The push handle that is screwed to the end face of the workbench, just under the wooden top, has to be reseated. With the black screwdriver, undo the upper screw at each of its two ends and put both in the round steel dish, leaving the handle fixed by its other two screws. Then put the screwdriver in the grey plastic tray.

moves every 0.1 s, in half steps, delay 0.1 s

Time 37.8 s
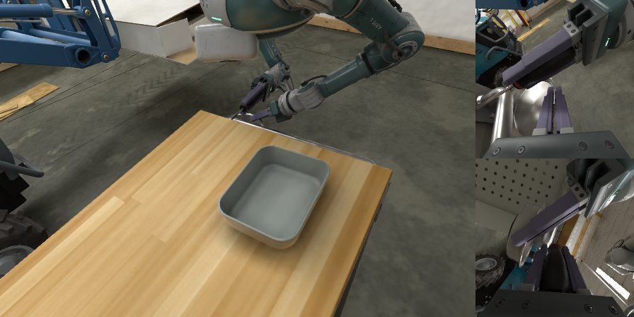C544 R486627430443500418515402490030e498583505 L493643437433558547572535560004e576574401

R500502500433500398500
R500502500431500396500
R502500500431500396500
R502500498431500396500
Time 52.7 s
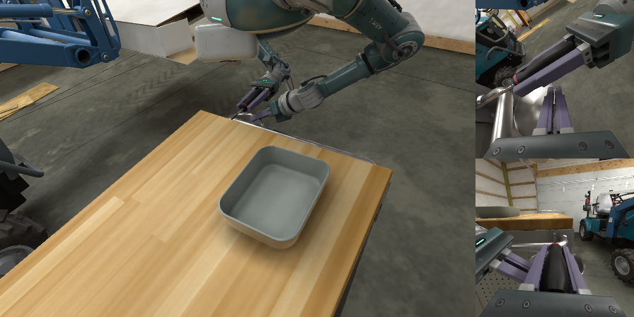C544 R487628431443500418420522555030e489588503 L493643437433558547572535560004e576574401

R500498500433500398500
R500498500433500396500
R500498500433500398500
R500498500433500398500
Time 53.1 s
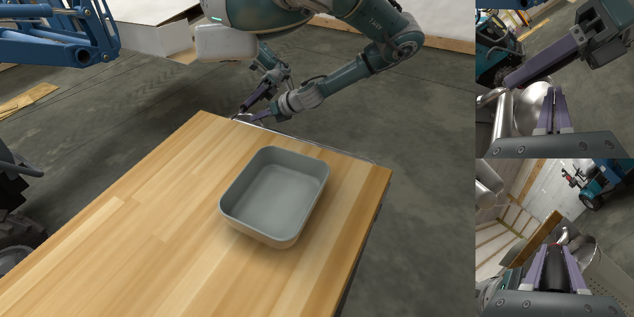C544 R487627430444500417459587528030e486589501 L493643437433558547572535560004e576574401

R500500500433500398500
R500500500433500396500
R498500500433500396500
R498498500433502396500
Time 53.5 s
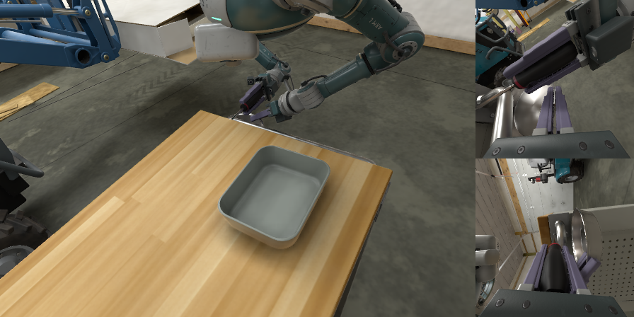C544 R487627430444500417526595483030e484590500 L493643437433558547572535560004e576574401

R498498500431500398500
R500500500431500396500
R498500502431500396500
R500500502433500396500
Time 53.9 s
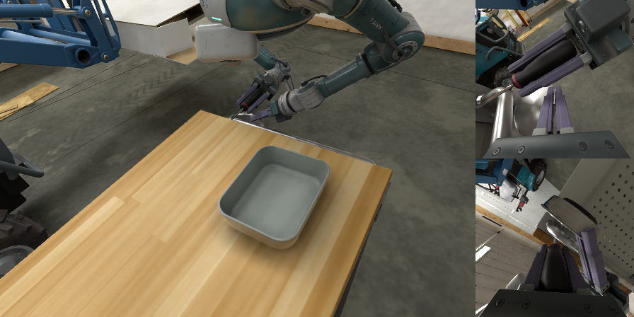C544 R487627431444500417575541449030e482591498 L493643437433558547572535560004e576574401

R500500502433500398500
R498500500431500398500
R498500498434500402500
R495500493456500434500
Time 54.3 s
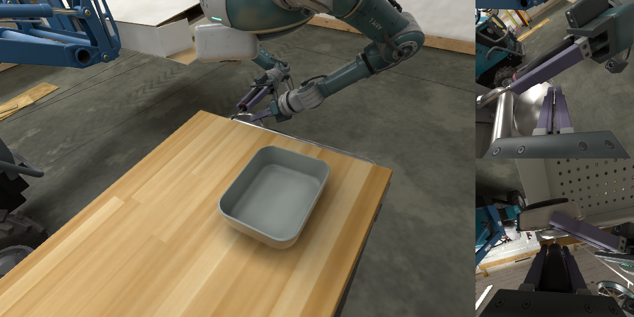C544 R487627431444500417576461448030e481592497 L493643437433558547572535560004e576574401

R491500489487500478500
R493500489522500533500
R495500493550500575500
R497500494565500600500
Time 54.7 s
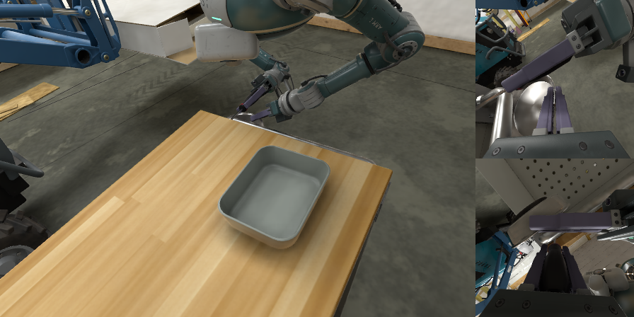C544 R486627430444500417565439455030e480593496 L494643438433558547572535560004e576574401

R497500494569500604500
R497500494569502604500
R497500494569502604500
R497500494571502604500e504498503
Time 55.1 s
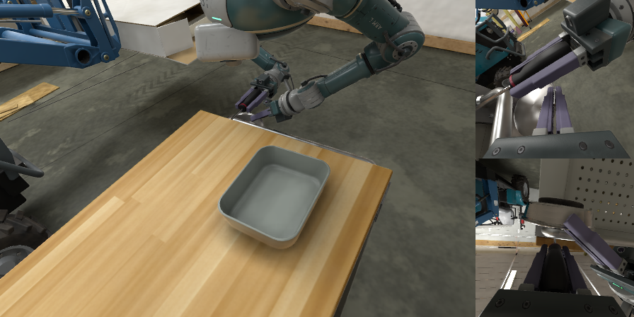C544 R486627430444500417582514444030e481592498 L494643438433558547572535560004e576574401

R497502494571500606500
R495502493571500604500
R495502493569500604500
R495502493571502604500
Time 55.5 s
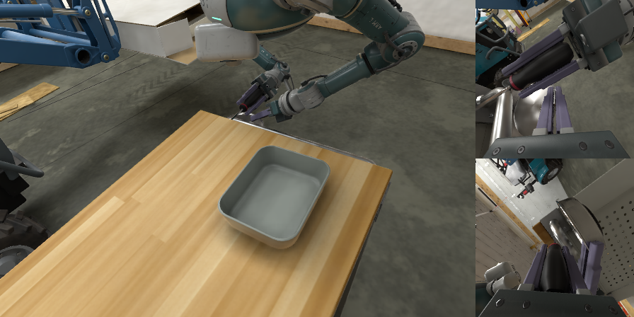C544 R487627430444500417547583468030e482591499 L494643438433558547572535560004e576574401

R495502493571502606500
R495502493571502606500
R495502495571502606500
R495502495569502604500
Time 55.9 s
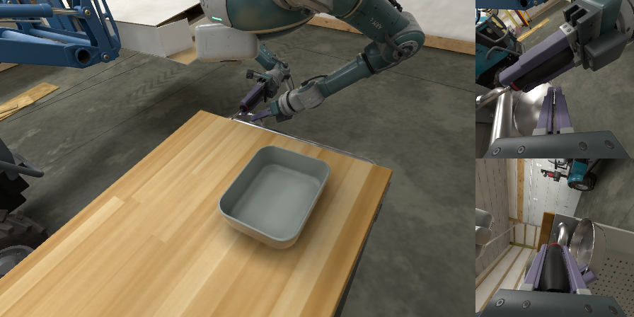C544 R487627429444500417480597514030e485590500 L494643438433558547572535560004e576574401

R495502495569502604500
R493502495571500606500
R493502495571500606500
R493502495571502606500
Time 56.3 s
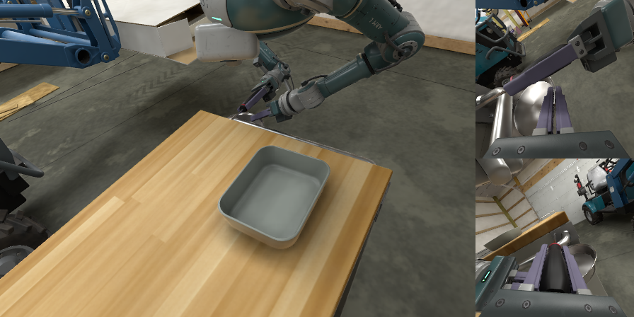C544 R487627429444500417428549549030e487589502 L494643438433558547572535560004e576574401

R495502495569502606500
R493500495571502606500
R493500495571502606500
R493500495571502604500
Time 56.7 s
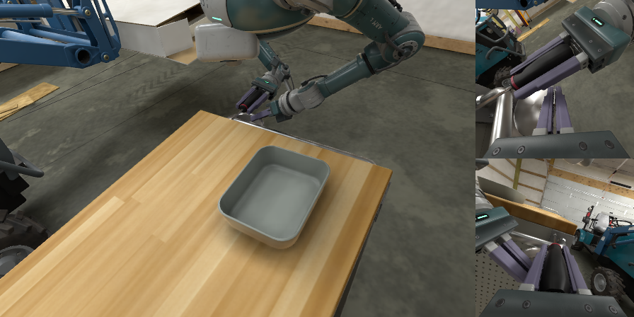C544 R486628430444500417422468553030e490587503 L494643438433558547572535560004e576574401

R493500495569502604500
R493498495569500604500
R495498495571500606500
R495498495571502606500
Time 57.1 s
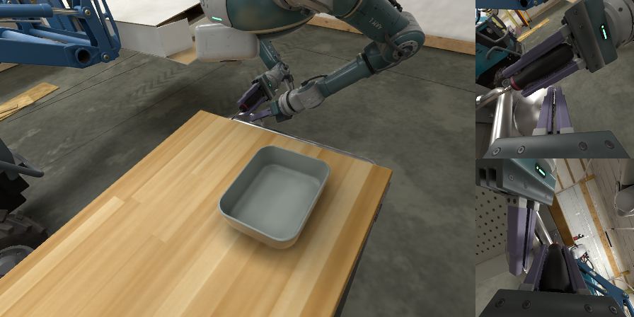C544 R486628430444500417467408522030e494585504 L494643438433558547572535560004e576574401

R495498493569502604500
R495498493569502604500
R495500493565500600500
R495500493544500566500
